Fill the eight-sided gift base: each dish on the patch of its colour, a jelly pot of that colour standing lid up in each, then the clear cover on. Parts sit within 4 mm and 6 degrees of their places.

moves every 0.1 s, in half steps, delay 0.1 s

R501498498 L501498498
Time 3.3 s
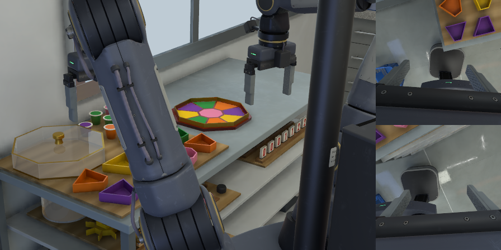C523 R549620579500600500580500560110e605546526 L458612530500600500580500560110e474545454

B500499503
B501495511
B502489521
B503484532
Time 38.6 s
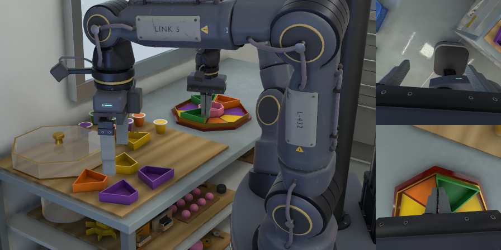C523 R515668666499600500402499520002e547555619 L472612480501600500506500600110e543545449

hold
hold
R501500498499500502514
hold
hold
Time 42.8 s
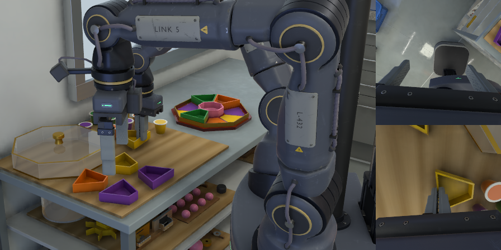C523 R470667624500600500411500546002e527557612 L472612480501600500506500600110e543545449

R547440528
R575454547500504500500
R595482560500504500500
R606496569500504500500
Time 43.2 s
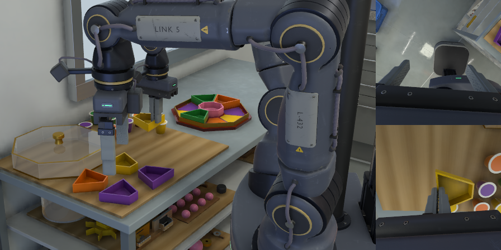C523 R482657632500600500412500548002e540551611 L472612480501600500506500600110e543545449

R611498572500506500500
R615498573500506500500
R612498571500506500500
R614498572501506498500
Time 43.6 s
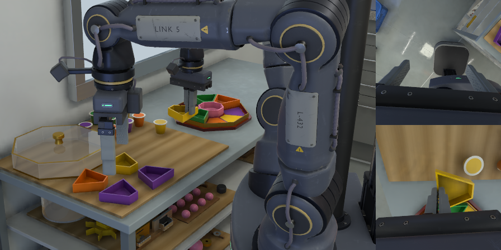C523 R506657648499600500414499551002e552549609 L472612480501600500506500600110e543545449

R612500571501504498500
R609500568500504500500
R603500566500504500500
R585504553501504498500
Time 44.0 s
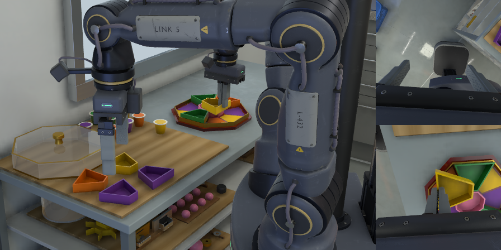C523 R530657664499600500416500554002e556548609 L472612480501600500506500600110e543545449

R564510539501504498500
R537518521
R517520508
R504512501
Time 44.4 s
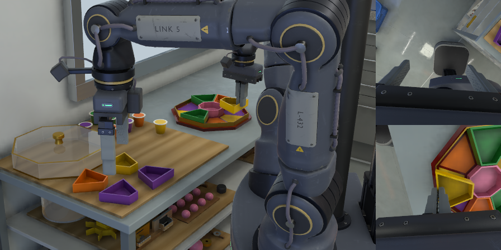C523 R542660671500600500417500556002e554550613 L472612480501600500506500600110e543545449

hold
hold
hold
R501502498
R498508499
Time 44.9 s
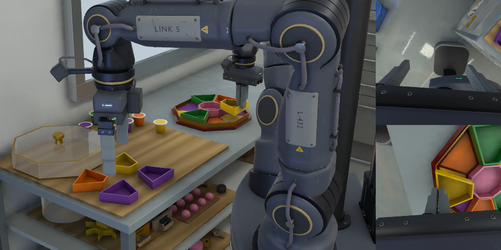C523 R542661671500600500417500556002e553551614 L472612480501600500506500600110e543545449

R498510499
R501510498
R500510500
R499508502
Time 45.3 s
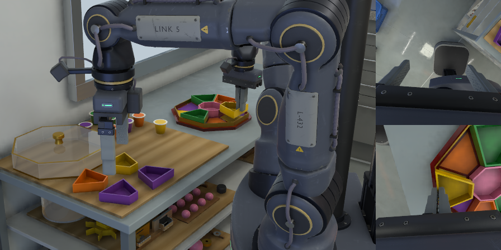C523 R542664671500600500417500556002e553551615 L472612480501600500506500600110e543545449

R500508500
R501510498
R501510498
R501510498
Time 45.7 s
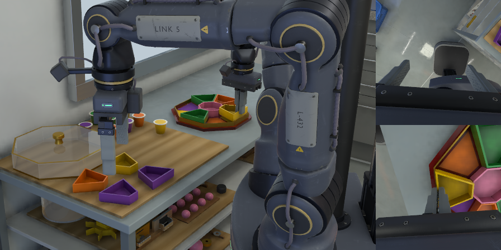C523 R541666671500600500417500556002e551552617 L472612480501600500506500600110e543545449

R501510498
R501508498
R501504498
hold
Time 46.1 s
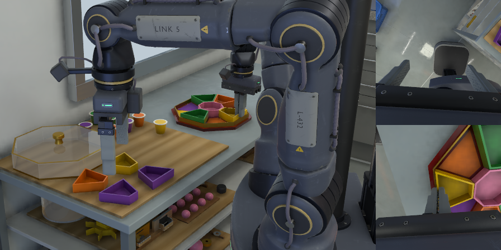C523 R541668672500600500417500556002e551553618 L472612480501600500506500600110e543545449

hold
R501500498499500502514
hold
hold
hold
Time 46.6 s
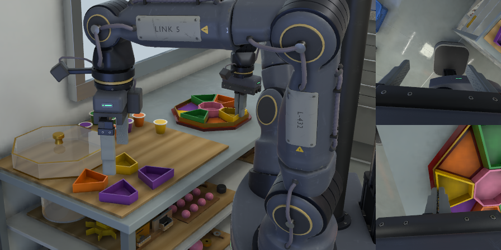C523 R541668672500600500417500556002e551553618 L472612480501600500506500600110e543545449

R501500498500500500500
hold
R501492498
R502478497
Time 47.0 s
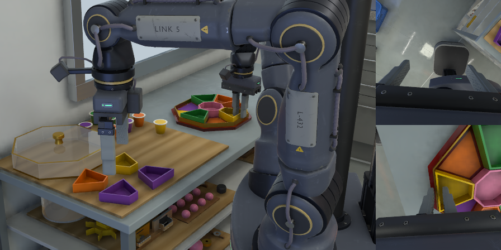C523 R541668671500600500417500556016e550553618 L472612480501600500506500600110e543545449

R495466486
R484462465500500500503
R469468438
R454484412
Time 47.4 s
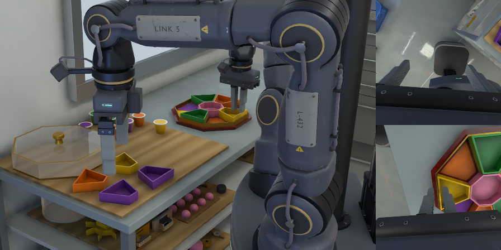C523 R538662667500600500417500556016e554550613 L472612480501600500506500600110e543545449

R445494395
R439498385
R440498381
R440498381
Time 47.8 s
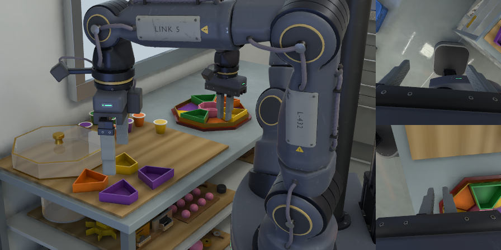C523 R526661643500600500417500556018e561546604 L472612480501600500506500600110e543545449

R439500385
R438500384
R440498384
R440498381
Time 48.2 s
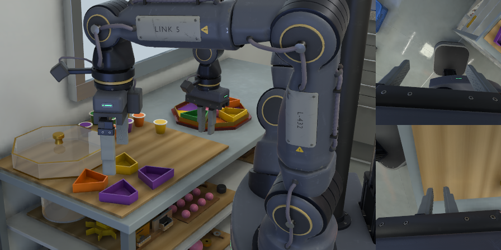C523 R514661621500600500417500556019e565545602 L472612480501600500506500600110e543545449

R439500385
R437500381
R437500381
R441500387
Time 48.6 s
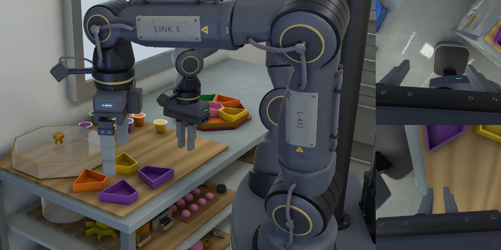C523 R499661592500600500417500556019e555547606 L472612480500600500506500600110e543545449

R446500396
R456502416
R471508445
R488514473
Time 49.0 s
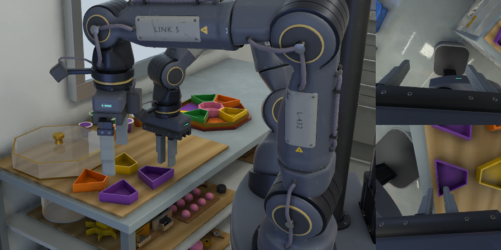C523 R488661572500600500417500556019e537549605 L472612480501600500506500600110e543545449

R497514490
R500508497
R500502500500500500500
hold
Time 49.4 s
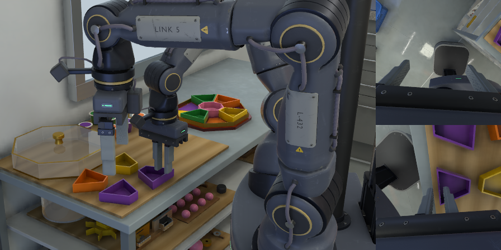C523 R487664569500600500417500556019e532550604 L472612480501600500506500600110e543545449

hold
hold
hold
R502500504
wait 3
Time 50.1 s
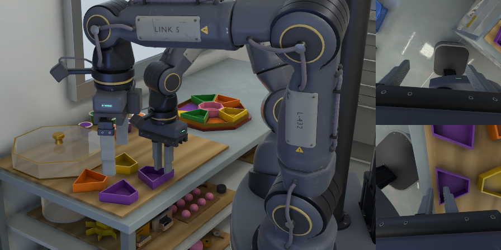C523 R487664570500600500417500556019e532551604 L472612480501600500506500600110e543545449

R503502500
R503508500
R502516501
R502520501
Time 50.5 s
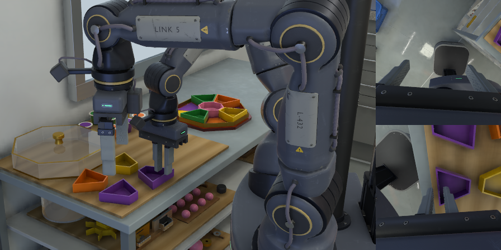C523 R487665570500600500417500556019e532551604 L472612480501600500506500600110e543545449

R503518500
R503512500500500500481
hold
hold
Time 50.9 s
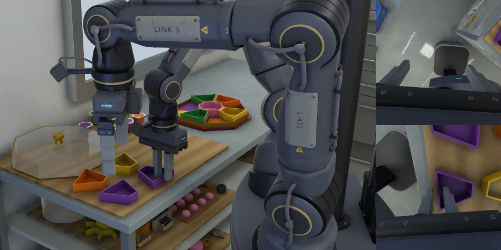C523 R487669570500600500417500556019e528552603 L472612480501600500506500600110e543545449

hold
hold
hold
R502496501
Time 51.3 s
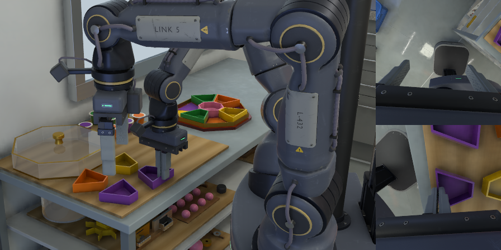C523 R487669570500600500417500556002e528552603 L472612480501600500506500600110e543545449

R502486504502502501500
R501470511502508501500
R505450536500526500500
R507440566500546500500
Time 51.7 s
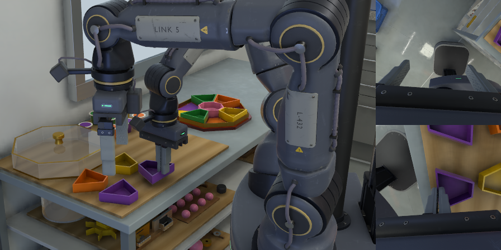C523 R487664572500600500420500561002e531551604 L472612480501600500506500600110e543545449

R510458596500564500500
R510480619500580500500
R511494627500588500500
R513498628500588500500
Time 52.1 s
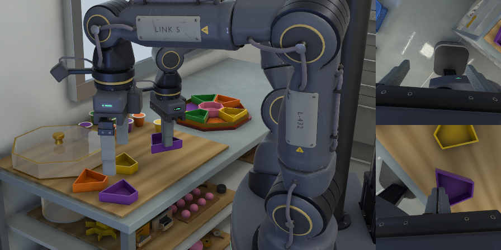C523 R489657595500600499462500593002e547548606 L472612480501600500506500600110e543545449

R513500628500588500500
R512500633503592500500
R512500633503590500500
R513500631501590498500
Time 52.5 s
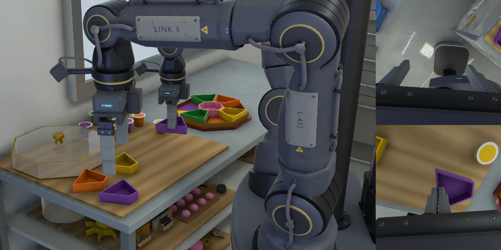C523 R491657623500600500530500595002e550548608 L472612480501600500506500600110e543545449

R513498628500588500500
R512498630502590501500
R512500625503588500500
R512500630501590498500
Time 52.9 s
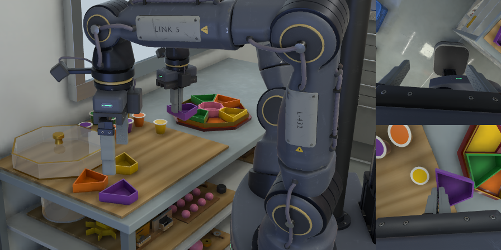C523 R493657652500600499583501555002e544551612 L472612480501600500506500600110e543545449

R512498630502588501500e459538547
R511498627502588501500
R512498625502588501500
R511502617503582500500
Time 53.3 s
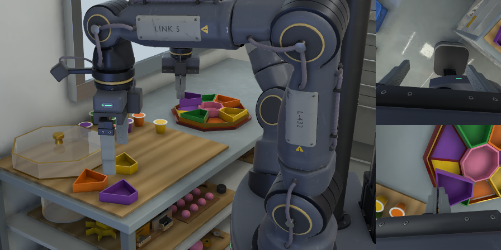C523 R496657681500600499600500490002e534559622 L472612480501600500506500600110e543545449

R509506600501570498500
R506512570500550500500
R505516539502528501500
R503516515502510501500
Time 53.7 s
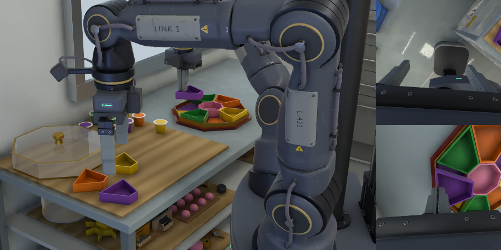C523 R497659700500600499584499446002e527573632 L472612481501600500506500600110e543545449

R502510501502502501500
R501502498
hold
hold
hold
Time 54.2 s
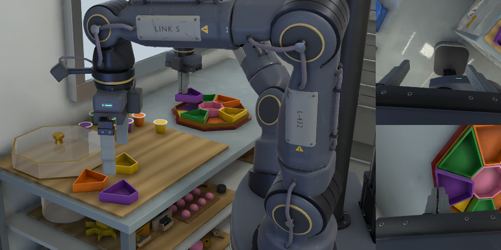C523 R497661701500600500583500444002e526575634 L472612480501600500506500600110e543545449

hold
R502496497
R501496496
R501496496
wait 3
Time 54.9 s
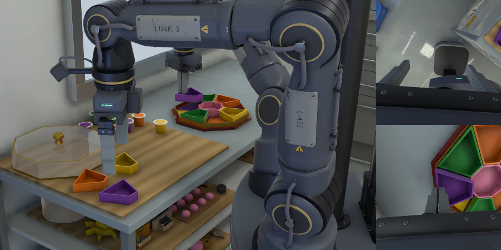C523 R497661701500600500583500444002e526574634 L472612480501600500506500600110e543545449

R502502497
R502508497
R502510497501502498500
R502508497
R502506497500500500500
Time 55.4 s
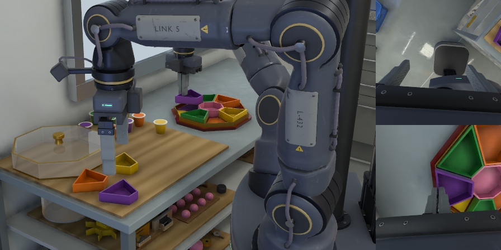C523 R497663701500600500583500444002e526575634 L472612481501600500506500600110e543545449

R504508495
R504508495
R502508497
R501508498
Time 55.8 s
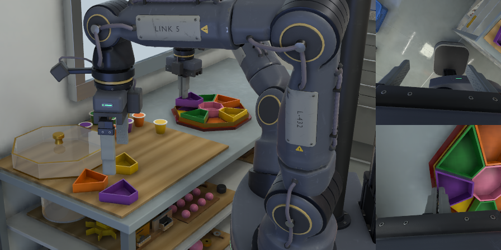C523 R498665700500600500583500444002e525575634 L472612481501600500506500600110e543545449

R501508498
R502508497
R502508497
R503504500
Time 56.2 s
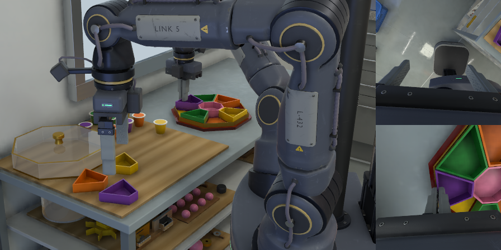C523 R498667700500600500583500444002e525576635 L472612481501600500506500600110e543545449

hold
hold
R501498498500500500514
hold
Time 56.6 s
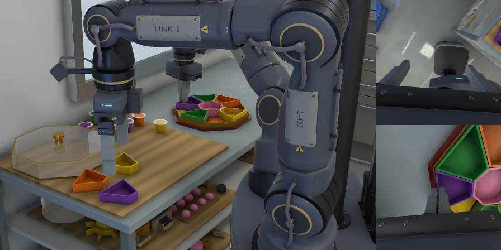C523 R498668700500600500583500444002e525576635 L472612480501600500506500600110e543545449

hold
hold
hold
R501484496
